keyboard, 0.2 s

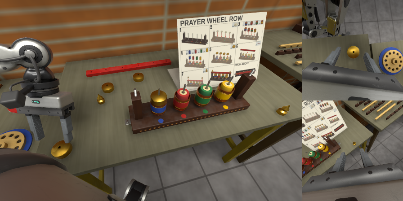R 455 148 140, 17 71 69, 97 0 -24, 43. L -261 327 160, -4 87 -49, -100 0 8, 71. Base. Head 22 49. Camera 1166, 0 75 66, 100 0 0

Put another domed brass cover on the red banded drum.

L> a6 f11 s5 e1
